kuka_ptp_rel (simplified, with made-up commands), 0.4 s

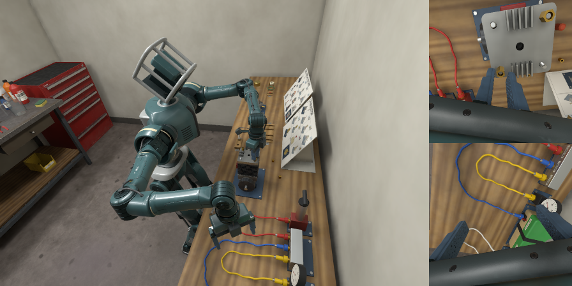R joints 124 75 -112 88 -84 95 -113, 452 -484 309, 12 -1 -99, 82 57 9, 110. L joints 100 9 -94 85 100 -88 55, 451 -25 241, 0 0 -100, 34 94 0, 20. Torso joints 428. Base. Camera 548 -825 992, -27 73 -63, 96 28 -9

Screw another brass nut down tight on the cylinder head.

L: PTP_REL {A1 -0.54, A2 -0.01, A3 -0.67, A4 0.24, A5 -0.53, A6 0.82, A7 18.79}
